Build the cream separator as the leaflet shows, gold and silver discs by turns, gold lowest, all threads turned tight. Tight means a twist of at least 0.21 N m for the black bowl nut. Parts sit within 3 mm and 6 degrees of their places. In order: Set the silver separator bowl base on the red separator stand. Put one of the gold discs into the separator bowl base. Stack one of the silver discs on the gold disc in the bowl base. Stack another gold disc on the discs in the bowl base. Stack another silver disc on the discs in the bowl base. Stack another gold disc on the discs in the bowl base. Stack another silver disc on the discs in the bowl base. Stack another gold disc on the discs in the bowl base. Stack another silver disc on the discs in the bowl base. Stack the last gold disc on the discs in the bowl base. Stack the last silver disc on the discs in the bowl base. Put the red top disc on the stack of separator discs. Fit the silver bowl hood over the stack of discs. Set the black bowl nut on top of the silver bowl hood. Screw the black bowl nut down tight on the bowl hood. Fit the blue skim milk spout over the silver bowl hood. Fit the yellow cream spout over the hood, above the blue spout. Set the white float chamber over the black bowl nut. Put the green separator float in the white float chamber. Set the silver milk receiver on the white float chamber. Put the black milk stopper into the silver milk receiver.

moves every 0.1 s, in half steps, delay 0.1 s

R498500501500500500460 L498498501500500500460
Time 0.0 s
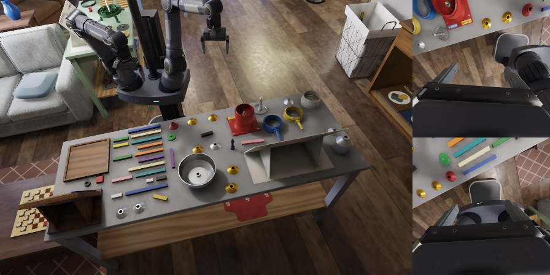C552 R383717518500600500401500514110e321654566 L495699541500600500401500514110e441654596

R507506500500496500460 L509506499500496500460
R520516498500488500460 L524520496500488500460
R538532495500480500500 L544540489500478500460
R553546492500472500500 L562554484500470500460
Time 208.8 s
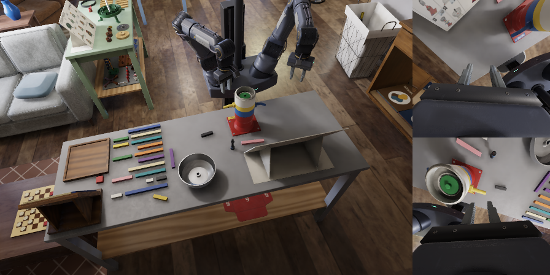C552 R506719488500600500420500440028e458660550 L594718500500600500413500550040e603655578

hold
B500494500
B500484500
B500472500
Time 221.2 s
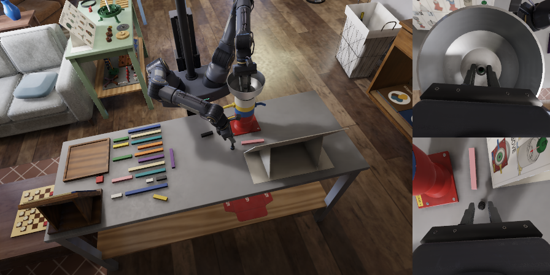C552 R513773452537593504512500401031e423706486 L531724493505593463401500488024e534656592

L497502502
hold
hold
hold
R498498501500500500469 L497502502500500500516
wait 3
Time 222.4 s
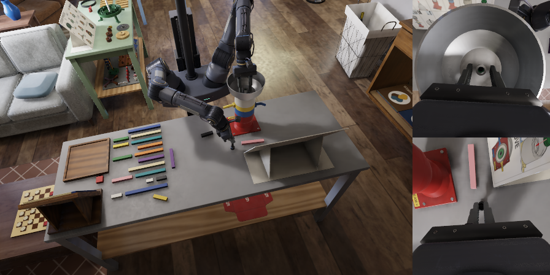C552 R513775452537593504512500401011e423707485 L531726493505593463401500488040e534656592

R498458504 L494460502500502503500
R491432509501500494500 L484446501500504514500
R484412511502500486500 L476440500500506524500
R471406515506500477500 L469448497500506532500
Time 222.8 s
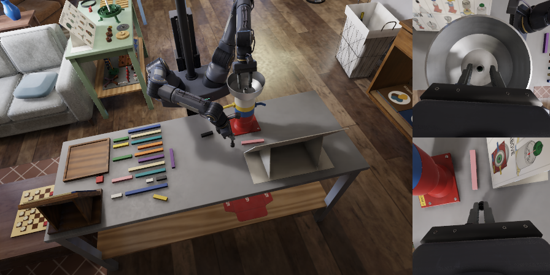C552 R513767453539592505512500401011e421703487 L530719493500593463401496489040e535656593

R463412521508500470500 L464458498500506534500
R459420526508500465500 L463464496499506537500
R458430527506500464500e397500503 L464468498498506536500
R459438526509500464500 L467472498500508534500
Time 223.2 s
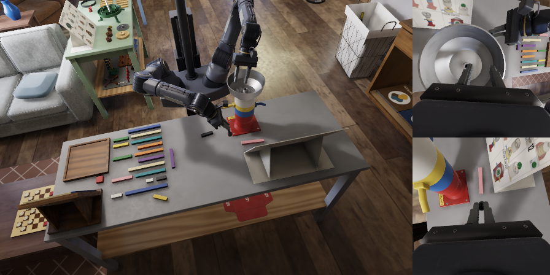C552 R506749457556582508512502401011e403697488 L523709492476590463404471493040e534656592

R458442524509498464500 L466472500500508534500
R459442526508498463500 L467474498499506537500
R459442526506500464500 L467476498498506536500
R458444524508500465500 L467474498498508536500
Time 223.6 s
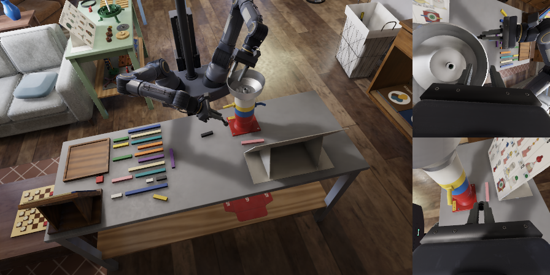C552 R498736462576564512513504401011e383700490 L516703491451580465415448498040e533655590

R457442525509498464500 L468474500500508534500
R457442525509498464500 L468476500500506534500
R455440526508500463500 L467476498499506537500
R457442525508500463500 L468476500499508537500
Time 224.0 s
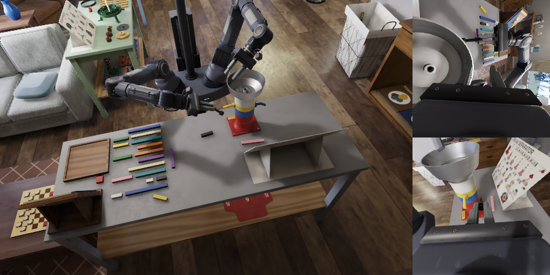C552 R489724467590542515514506401011e367707494 L510698491431565467431428502040e532655586

R457442525508500463500 L468476500499508537500
R457442525508498465500 L468476500500506534500
R454442525508498465500 L468478500500506534500
R452440526508498463500 L468478500498508536500e488498469
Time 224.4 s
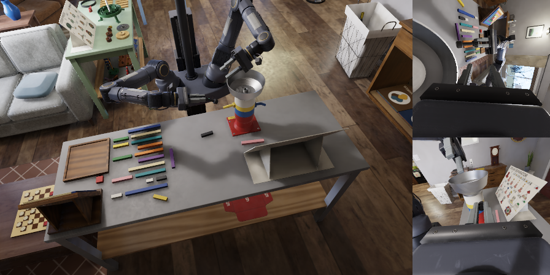C552 R479712472597516516515507401011e355719499 L503693490415544471453412505040e531654581

R452440526508500463500 L468482500499508537500
R451440524508500463500 L466484500499506537500
R454442525508500465500 L463488496500506534500
R456444524506500467500 L449490494498506533500
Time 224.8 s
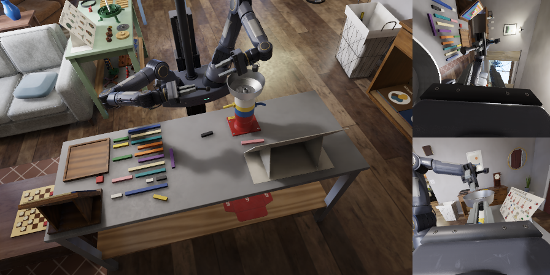C552 R469699477598489517518508402011e348734503 L496689490405520476478403508040e530654575

R457448523507498468500 L438492492499506527500
R465460517504498475500 L441496492500504517500
R476472512503500483500 L455498495
R489484508503500491500 L476498497
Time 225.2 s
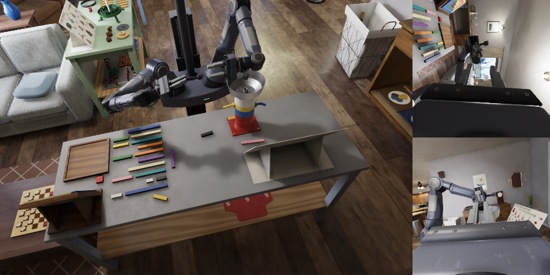C552 R460689481593467516520509402011e346746505 L484688488402501480497400508040e528655570

hold
hold
hold
hold
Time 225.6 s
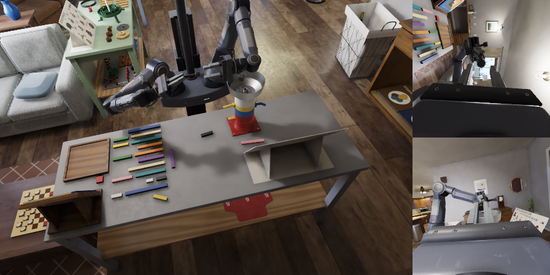C552 R459687482591463516520509403011e346749506 L481688487402501480498400508040e527654569

hold
R503498505 L503500505
hold
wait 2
L488498501
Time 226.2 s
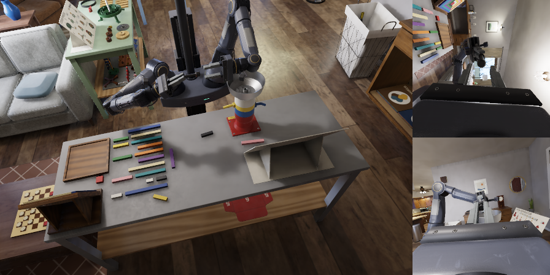C552 R459687482592463516520509403011e347748506 L482688487402501480498400508040e527654569

L476498497
L468498496
L467498494
L469500495498498501500
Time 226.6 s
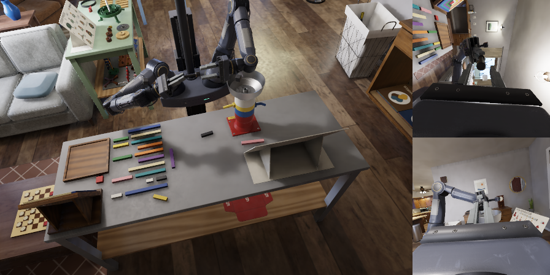C552 R459687482592463516520509403011e347748506 L477688486402501480498400508040e527654569

L475500496
L486500500
hold
hold
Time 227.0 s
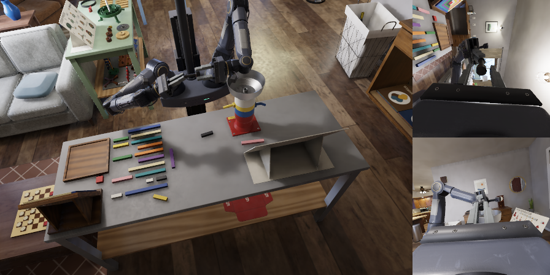C552 R459687482592463516520509403011e347748506 L472688485402500479498400509040e526654568

L501498502500500500460
hold
hold
hold
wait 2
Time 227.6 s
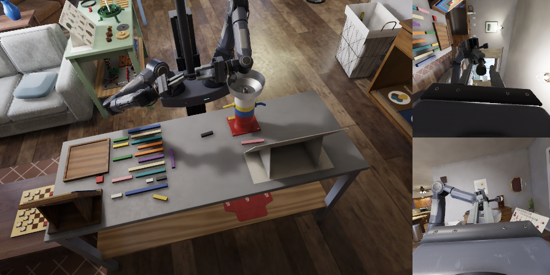C552 R459687482592463516520509403011e347748506 L472688485402500479498400509031e526654568

hold
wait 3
R501498502499500498525
hold
hold
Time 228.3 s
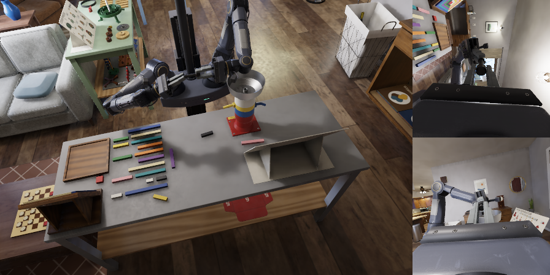C552 R459687482591463516520509403011e347749506 L472688485402500479498400509023e526654568

hold
hold
hold
R495502503 L511498505502500499500
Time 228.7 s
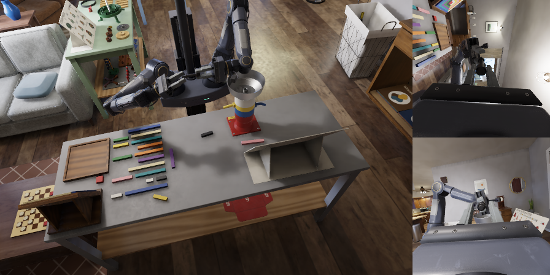C552 R459687482591462516520509402036e347749505 L472688485402500479498400509023e526654568

R483508500 L528498509502500496500
R469512497 L544498511502500486500
R457516494 L548500510504500475500
R455516495e482522527 L550500509506500467500
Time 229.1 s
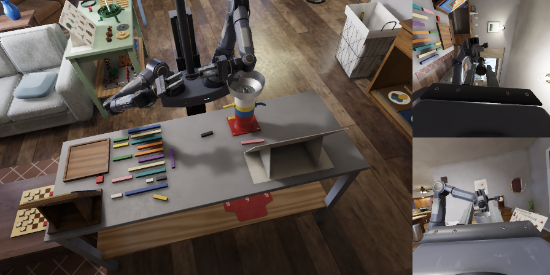C552 R456688481591462516520509402036e345751508 L477688486402505479494400507023e527654570

R463514496e488518521 L548500510508500463500
R480508499e494510512 L546498510508500463500
R491502501e498504504 L546498510508500463500
L546498510508500463500
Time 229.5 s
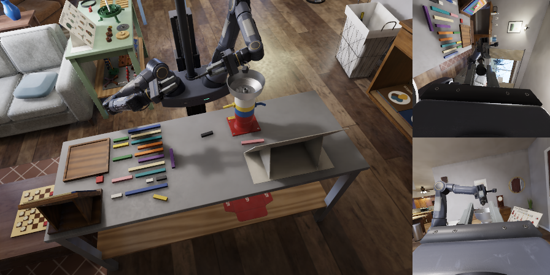C552 R448692480591462516520509402036e342754513 L487688487407531480468405502023e528654575

L545500508508500463500
L546498510509500460500
L544498511508500463500
L543498509508500463500
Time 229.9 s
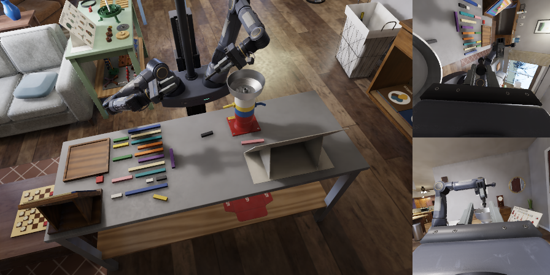C552 R448692480591462516520509402036e342754513 L497688489420557483443418497023e528654576

L545498508508502463500
L546496510508502463500e483496483
L547496508508500463500
L546498510508500463500
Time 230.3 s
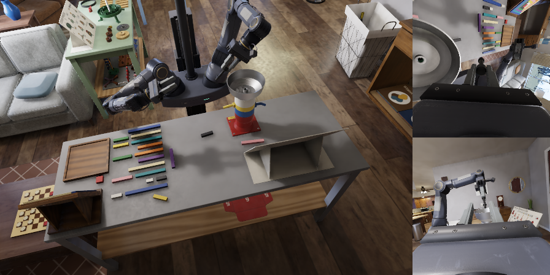C552 R448692480591462516520509402036e342754513 L507688490438577487423437493023e526654574

L548500510510500462500
L548500510509500460500
L547502508507500461500
L547508511508500463500
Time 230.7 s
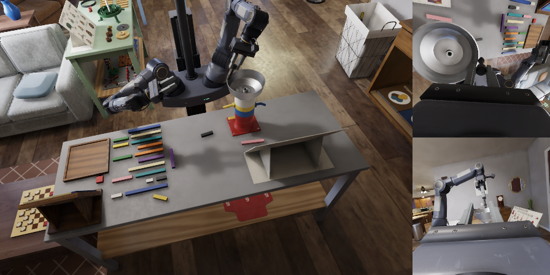C552 R448692480591462516520509402036e342754513 L517688492462592492408462489023e523653571

L547514511508500463500
L546528510506500464500
L545546508506500467500
L533556509506500477500
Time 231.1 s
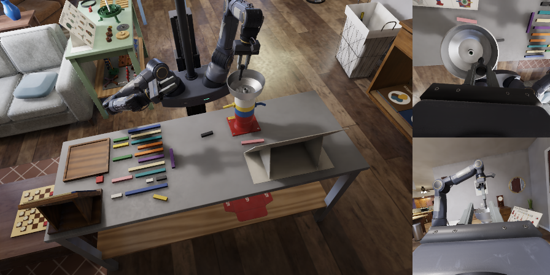C552 R448692480591462516520509402036e342754513 L527691493489599497401489488023e521653570

L516554506504500488500
L504536502
L500516503
L500502503
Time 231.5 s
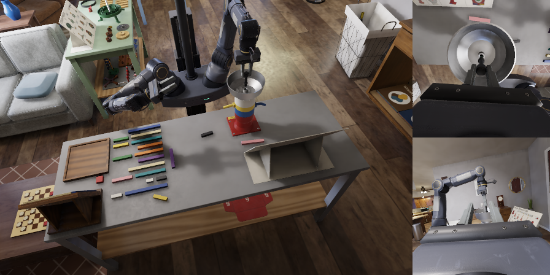C552 R448692480591462516520509402036e342754513 L531702494500600500401500488023e521653571

hold
hold
L500510503
L500520503
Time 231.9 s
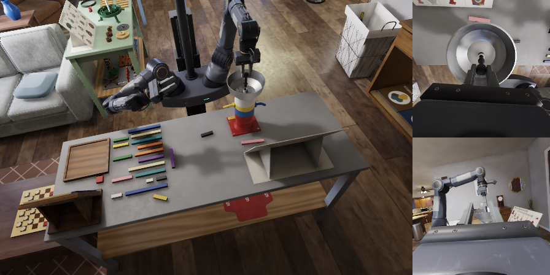C552 R448692480591462516520509402036e342754513 L531703494500600500401500488023e521653571

L502522503
L502520503
L501520502
L500522503
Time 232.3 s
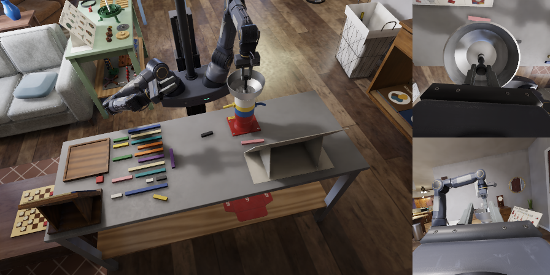C552 R448692480591462516520509402036e342754513 L531707494500600500401500488023e522653572

L500526503
L500528503
L501524502
hold
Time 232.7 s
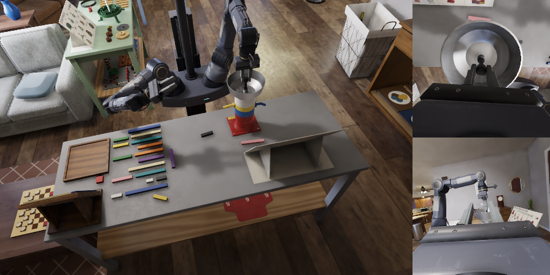C552 R448692480591462516520509402036e342754513 L531710494501600500401500488023e522653572

hold
hold
L500506503
L500502503500500500519
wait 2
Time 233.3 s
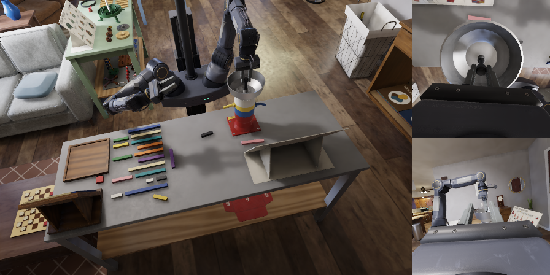C552 R448692480591462516520509402036e342754513 L531710494500600500401500488023e522653572

hold
L502498503
hold
L502496503
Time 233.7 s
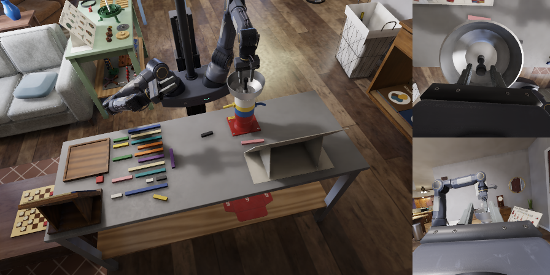C552 R448692480591462516520509402036e342754513 L531710494500600500401500488042e522653572

L501482504
L505466507
L521450517
L543442531
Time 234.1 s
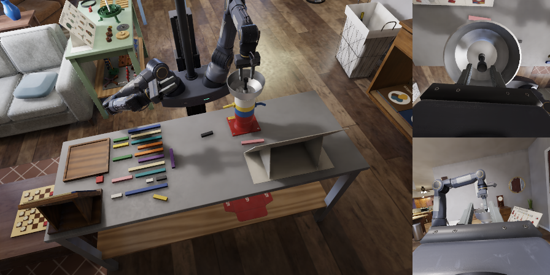C552 R448692480591462516520509402036e342754513 L532706494500600500401500488042e522653572

L560444541
L566448546
L566452546
L560460544
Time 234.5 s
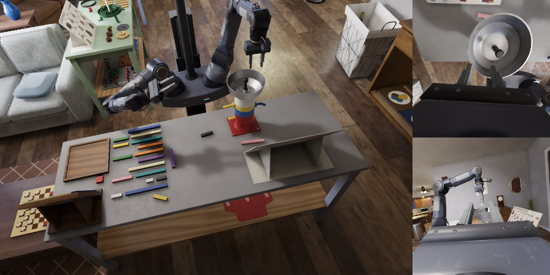C552 R448692480591462516520509402036e342754513 L545694503500600500401500488042e526653576

L546470534
L534478525
L516488513
hold
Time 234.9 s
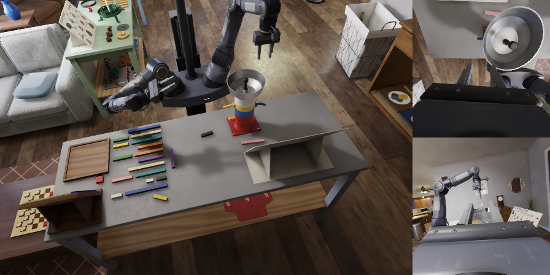C552 R448692480591462516520509402036e342754513 L554688508500600500401500488042e528654579

hold
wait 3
L500500500
hold
hold
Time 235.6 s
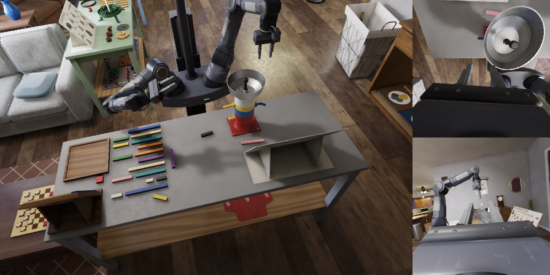C552 R448692480591462516520509402036e342754513 L554688508500600500401500488042e528654579

hold
hold
hold
L500500503
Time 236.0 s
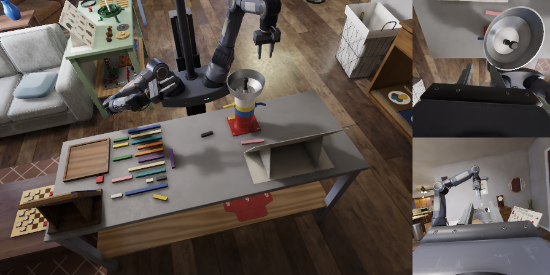C552 R448692480591462516520509402036e342754513 L554688508500600500401500488042e528654578

hold
hold
hold
hold
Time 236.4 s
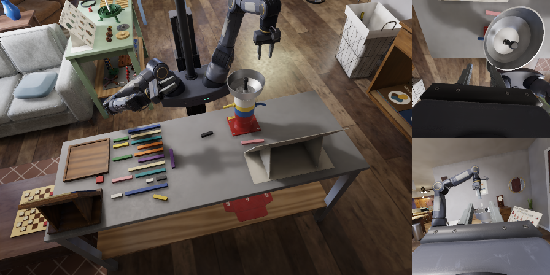C552 R448692480591462516520509402036e342754513 L554688508500600500401500488042e528654579

done
